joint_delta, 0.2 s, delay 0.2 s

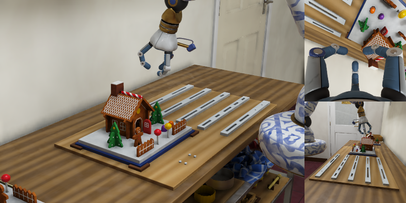R joints 4 22 -8 100 -1 42 -75, 575 -108 993, 27 -11 -96, 42 91 1, 40, tips 0 -28 133, 25 14 133, -24 14 132. Torso joints 513. Camera 314 1274 1397, 18 -92 -34, -98 -20 1

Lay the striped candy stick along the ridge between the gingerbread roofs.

R527494500510507496468499t500500500i499500500m500500500
